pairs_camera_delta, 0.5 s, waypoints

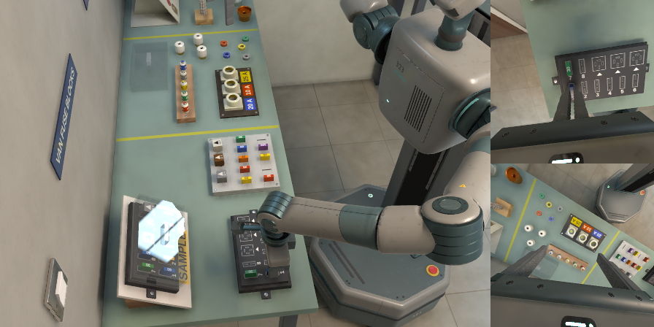R -79 -471 1519, 1 64 77, 46 68 -57, 128. L 69 266 1240, 1 63 77, -11 -77 63, 8. Camera 1174, -1 -63 -77

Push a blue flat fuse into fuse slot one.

R: position x=+0 y=+0 z=+0 rotation rx=+0.0 ry=-0.1 rz=+0.0 | L: position x=+1 y=+0 z=+0 rotation rx=+0.0 ry=+0.1 rz=+0.0 grip=+14
